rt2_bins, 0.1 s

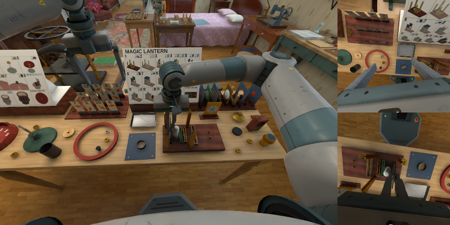R 458 -39 134, 0 0 -100, 4 100 0, 13. L 583 219 309, 0 0 -100, 18 -98 0, 128. Base. Camera 133 -5 605, 65 -5 -76, -8 -100 0

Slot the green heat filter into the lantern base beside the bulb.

0 129 128 141 128 128 128 230 128 128 128 128 128 128 0 128 128 128
